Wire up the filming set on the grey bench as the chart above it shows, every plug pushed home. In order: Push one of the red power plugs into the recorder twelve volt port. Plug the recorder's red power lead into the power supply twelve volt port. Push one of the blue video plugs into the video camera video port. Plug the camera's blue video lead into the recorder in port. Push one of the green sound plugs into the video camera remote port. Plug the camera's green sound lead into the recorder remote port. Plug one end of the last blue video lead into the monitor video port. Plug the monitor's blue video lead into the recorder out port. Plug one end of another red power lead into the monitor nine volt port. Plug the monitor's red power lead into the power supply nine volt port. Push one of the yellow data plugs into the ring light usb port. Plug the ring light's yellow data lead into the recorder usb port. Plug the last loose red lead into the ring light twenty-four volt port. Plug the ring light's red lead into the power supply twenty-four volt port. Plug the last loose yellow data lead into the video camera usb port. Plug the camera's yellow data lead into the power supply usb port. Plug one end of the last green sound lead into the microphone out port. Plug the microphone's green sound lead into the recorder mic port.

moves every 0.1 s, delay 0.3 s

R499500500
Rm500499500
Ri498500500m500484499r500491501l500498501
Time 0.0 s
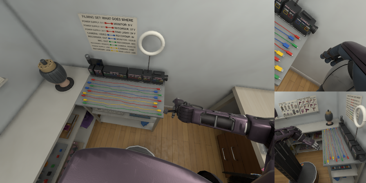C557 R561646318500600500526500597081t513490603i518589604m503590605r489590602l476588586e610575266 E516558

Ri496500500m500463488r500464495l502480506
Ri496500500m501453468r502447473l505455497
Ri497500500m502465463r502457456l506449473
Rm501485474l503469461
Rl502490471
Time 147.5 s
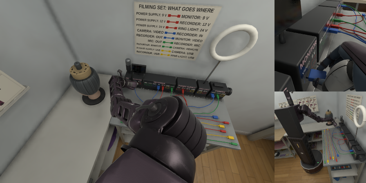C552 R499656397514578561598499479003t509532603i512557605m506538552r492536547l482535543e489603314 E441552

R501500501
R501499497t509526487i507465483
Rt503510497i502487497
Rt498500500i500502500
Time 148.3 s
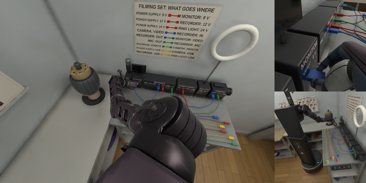C552 R499655396513578561598499479006t511529604i512557605m506538552r492536547l482535543e489604311 E441552

R499494495i500496500
R498487492
R497480486t501499500i500498500e485504478
R499476479t501493501i500501500m500499504r500499504l500499503e479503470
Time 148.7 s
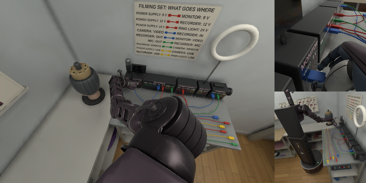C552 R499655396513578561598499479010t510527603i512561605m506538552r492536547l482535543e488604311 E441552

R513477474500500500500t502492501i500502500m500499505r500499503e492511467
R530480473t502494501m500500505r500497504l501498503e513522470
R542485476m499500505r500498503l501499504e531527476
R546487478m499500505r500499503e536525480
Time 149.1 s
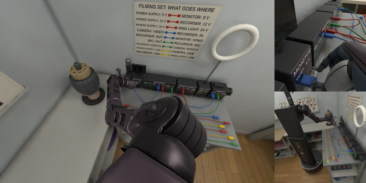C552 R499648390513578561598500480010t510525603i512558605m506538553r492536548l482534544e483606302 E441552

R546488479m500500502e529519482
R546489479m500500502r500500502l500500501e523514483
R547489478l500500501e522512484
R547489479r500500501
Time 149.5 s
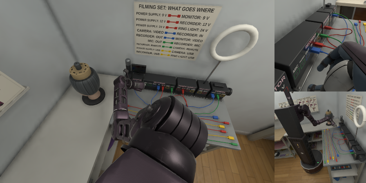C552 R514642381513578561598500480017t512519604i512560605m505537560r492533553l482533549e492616291 E441552

R547489479t500499500r500501501
R547489479
R547489478
R547489478
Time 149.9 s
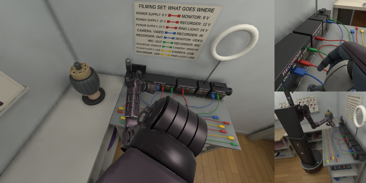C552 R534637372513578561598500480017t512519604i512560605m505537562r492533555l482533550e502621284 E441552

R547489479
R547489479
R547489479
R544489480e519501497
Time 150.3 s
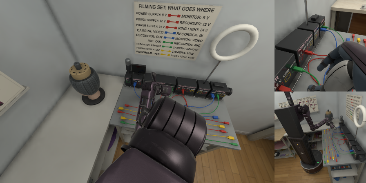C552 R554632364513578561598500480018t512518604i512560605m505537562r492534556l482533550e512624279 E441552

R537490483e505499503
R528493486e497499507
R515496492e496499506
hold
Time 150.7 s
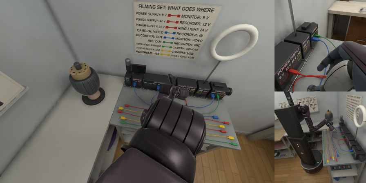C552 R572628357513578561598500480018t512518604i512560605m505537562r492534556l482533550e522625277 E441552

hold
R499500499
hold
hold
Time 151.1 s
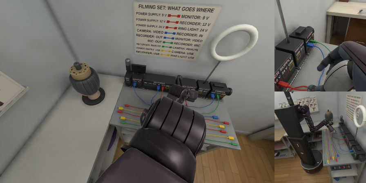C552 R582626353513578561598500480018t512518604i512560605m505537562r492534556l482533550e521625279 E441552

B500500499
B501498491
B502496476
B503493459
B504490446
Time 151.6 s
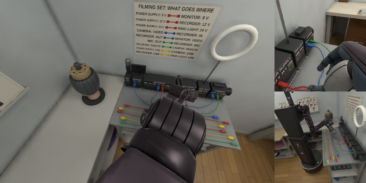C552 R582626353513578561598500480018t512518604i512560605m505537562r492534556l482533550e521625279 E441552

B505488437
B505488433
B505488435
B505489441
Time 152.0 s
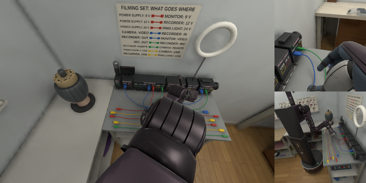C552 R582626353513578561598499480018t512518604i512560605m505537562r492534556l482533550e522625279 E441552

B504492452
B503494467
B501497485
hold
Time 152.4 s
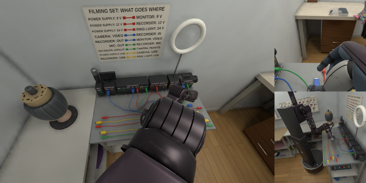C552 R582626352513578561598500480018t512518604i512560605m505537562r492534556l482533550e520625278 E441552

hold
hold
hold
hold
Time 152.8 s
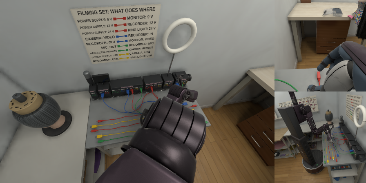C552 R582626352513578561598500480018t512518604i512560605m505537562r492534556l482533550e521625278 E441552

hold
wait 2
R500498502499497498500
R501496508496490493500
R502494514492483487500
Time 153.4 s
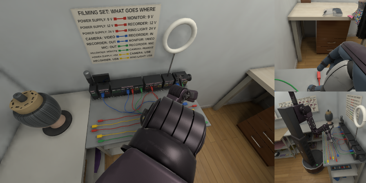C552 R582626353513578561598500480018t512518604i512560605m505537562r492534556l482533550e521625279 E441552

R502493519488476482500
R500494522484470478500e545495487
R497498522479464473500e554491484
R495504519476461470500e557486483
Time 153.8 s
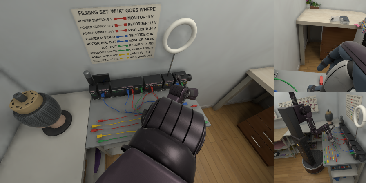C552 R583625355513580559599492489018t512518604i512560605m505537562r492534556l482533550e526625277 E441552

R494512514473459469500
R495519507471459468500
R497524499470461468500
R501528492471463470500
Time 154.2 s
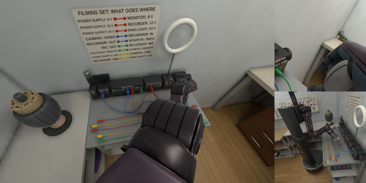C552 R582624364519588544584462538018t512518604i512560605m505537562r492534556l482533550e547621272 E441552

R504529486472467474500
R507526482475472478500
R508521482480478483500e526474494
R507515485486485488500
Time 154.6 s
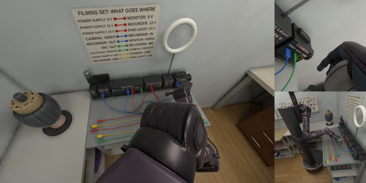C552 R582633365542588524527463589018t512518604i512560605m505537562r492534556l482533550e569610266 E441552

R503508491492491494500
R500503496
R500500499499499499500
hold
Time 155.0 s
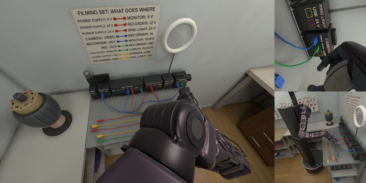C552 R586643358560578516484492598018t512518604i512560605m505537562r492534556l482533550e581599264 E441552

hold
hold
R502511501500499500500
R506523503500497500500
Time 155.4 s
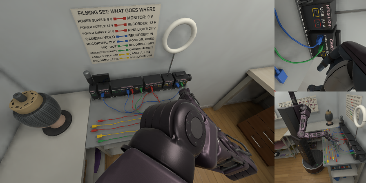C552 R587644357563576516479497598018t512518604i512560605m505537562r492534556l482533550e582597264 E441552

R509534505500496500500
R511539505500495500500
R507536504
R503529502500498500500
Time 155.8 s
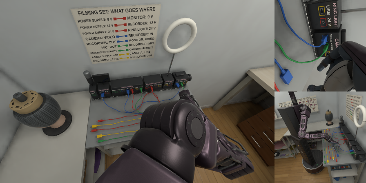C552 R589651358562576517476498597018t512518604i512560605m505537562r492534556l482533550e581598264 E441552

R500520500
R499514499t500504500i500495500
R499508499
Ri500495500
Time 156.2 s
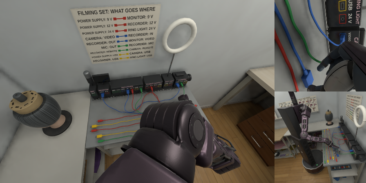C552 R592664359561577520472498596018t512518604i512560605m505537562r492534556l482533550e577603267 E441552

R499500500t501503501i500495500
Rt501503501i500495500
Rt501504500i500494500
Rt502506500i501494500
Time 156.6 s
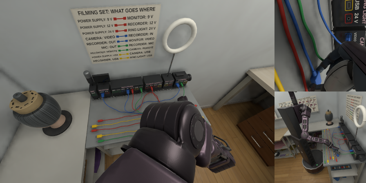C552 R592668359561577520472498596012t511521604i513556605m505537562r492534556l482533550e575605268 E441552

Rt502505499i501496499
Rt502509498i502492497m500500498r500500498l500500499
Rt502511497i502490496m500500497l501500498
Rt502512497i502488496r500500497
Ri501489497m500500497l501500498
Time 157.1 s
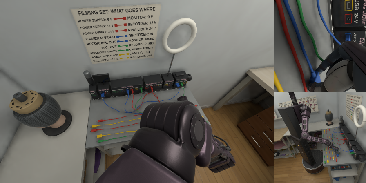C552 R592668360561576520472498596009t511523605i513552606m505537562r492534556l482533550e575605268 E441552

R499495499t502513497i502487496r500500498l500500498
R499486499500499500500t502514496i502486495m500500497r500500498l500500498
R496472499500496500500t501510498i501490497r500500498l500500498
R492461497500491500500t501507498i501493498m500500497r500500498
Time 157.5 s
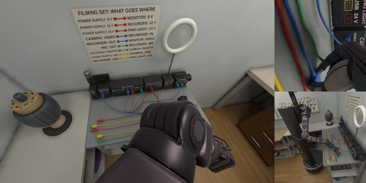C552 R592668360561576520472497596008t512524605i513552606m505537559r492534553l483533548e575605268 E441552

R485456496500487500500t501508498i501492498l500501499
R477457495500484500500t501509497i501491497r499501499
R467465496500482500500t501511497i501490497r499501499l500501499e514477491
R456478498500481500500t501512497i502488496m500501499r500501499e501497492
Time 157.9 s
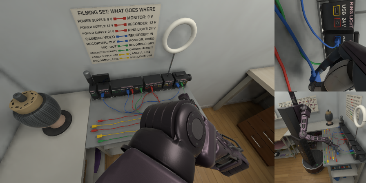C552 R591657359560577524466498594008t512524605i513552606m505537556r492534550l483533546e582598266 E441552

R449489499500481500500t501513497i502487496r500501498l500501499e495507497
R445496500500481500500t502514496l500501499
R445500500500482500500i502486495m500500499
R444501500500483501500t502512497i502488496r500501499l500500499
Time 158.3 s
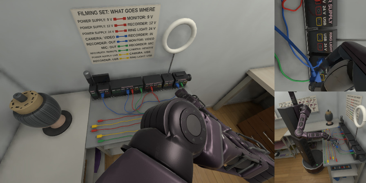C552 R577643358552577537444498583008t512524605i513552606m505537554r492535549l482534544e588589262 E441552

R445501500500483501500t502513497i502487496l500500499
R444501500500482500500t502514496
R444501500500482500500i502487495
R445501500500483500500
